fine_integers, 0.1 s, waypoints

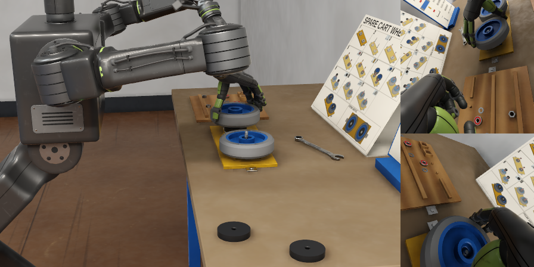R 427 104 54, 4 7 -100, 79 61 7, 96, tips 16 -23 118, 21 111 121, 4 110 124, -12 105 122, -29 103 103. L 418 379 118, 0 0 -100, -51 86 0, 11, tips 17 -29 106, 17 -65 108, 7 -44 74, -10 -40 66, -21 -39 60. Base. Camera 200 -1458 508, 8 95 -31, 100 -9 -2
42705,10387,5371,-13847,-28169,-1309,9600,1621,-2312,11762,2110,11068,12149,430,10975,12418,-1242,10484,12239,-2850,10314,10293,41840,37857,11805,8243,-30301,3,1052,1730,-2889,10631,1747,-6500,10771,659,-4382,7438,-979,-4013,6590,-2147,-3867,5990,0,0,0

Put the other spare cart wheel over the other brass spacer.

42904,10368,5171,-13850,-28165,-1308,9600,1315,-1000,12067,1857,8975,12648,594,9882,12523,-1052,9785,12400,-2847,10334,10333,41832,37828,11821,8244,-30303,-8,1051,1706,-2825,10606,1733,-6558,10766,657,-4391,7457,-984,-4044,6519,-2180,-3970,5863,-56,38,1
